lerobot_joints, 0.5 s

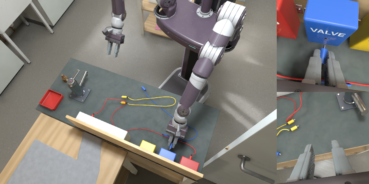R joints 28 30 6 138 131 36 8, 434 -277 186, 62 17 -76, 25 -97 -1, 34. L joints 8 30 82 29 101 -6 86, 599 287 57, 59 18 -79, 29 -96 0, 13. Torso joints 803. Base. Camera 828 396 1163, -28 -36 -89, -66 75 -9
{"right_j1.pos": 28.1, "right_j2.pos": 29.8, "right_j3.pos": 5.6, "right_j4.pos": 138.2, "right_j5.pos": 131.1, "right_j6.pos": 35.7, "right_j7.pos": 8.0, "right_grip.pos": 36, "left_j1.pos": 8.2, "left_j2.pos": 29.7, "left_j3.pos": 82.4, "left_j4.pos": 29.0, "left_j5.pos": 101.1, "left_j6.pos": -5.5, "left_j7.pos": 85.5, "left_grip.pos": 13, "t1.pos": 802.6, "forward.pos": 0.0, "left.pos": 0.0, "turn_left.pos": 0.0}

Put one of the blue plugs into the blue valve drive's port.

{"right_j1.pos": 28.1, "right_j2.pos": 29.8, "right_j3.pos": 5.6, "right_j4.pos": 138.2, "right_j5.pos": 131.1, "right_j6.pos": 35.7, "right_j7.pos": 7.9, "right_grip.pos": 36, "left_j1.pos": 8.5, "left_j2.pos": 34.4, "left_j3.pos": 75.2, "left_j4.pos": 31.3, "left_j5.pos": 101.9, "left_j6.pos": -5.3, "left_j7.pos": 84.4, "left_grip.pos": 0, "t1.pos": 802.6, "forward.pos": -0.1, "left.pos": 0.0, "turn_left.pos": 0.0}
